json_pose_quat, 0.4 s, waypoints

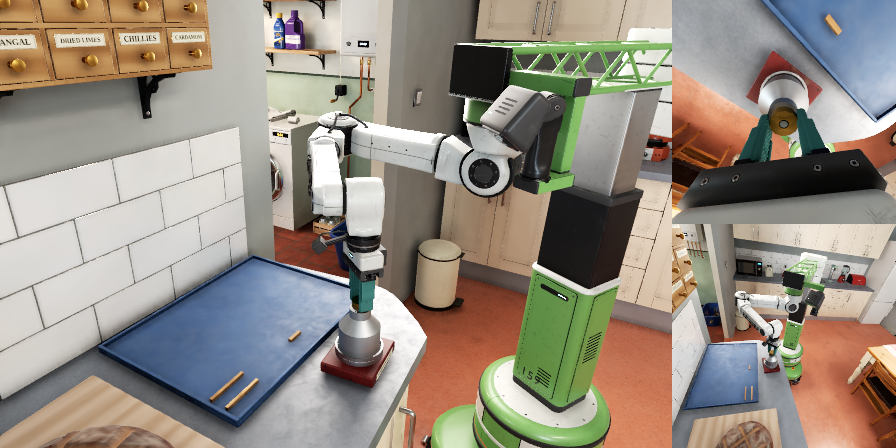R 656 -1 160, 0 0 -100, -16 -99 0, 36. Base. Camera 1120 691 689, -46 -79 -40, -87 50 1
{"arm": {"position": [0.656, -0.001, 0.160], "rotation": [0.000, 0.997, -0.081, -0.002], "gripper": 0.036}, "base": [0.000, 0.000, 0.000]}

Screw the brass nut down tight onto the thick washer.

{"arm": {"position": [0.658, -0.001, 0.160], "rotation": [-0.001, 0.973, -0.230, 0.002], "gripper": 0.000}}
